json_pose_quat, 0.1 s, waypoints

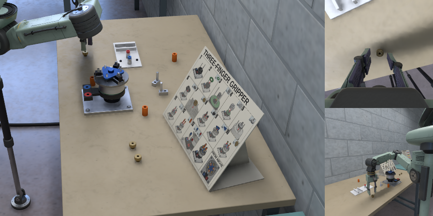R 471 268 58, 0 -1 -100, -9 -100 1, 44. Base. Camera 923 -1683 1139, -5 81 -58, 100 8 3
{"arm": {"position": [0.471, 0.268, 0.058], "rotation": [0.003, 0.999, -0.043, 0.000], "gripper": 0.044}, "base": [0.000, 0.000, 0.000]}

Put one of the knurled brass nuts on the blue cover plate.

{"arm": {"position": [0.471, 0.268, 0.055], "rotation": [0.000, 0.999, -0.046, -0.002]}}
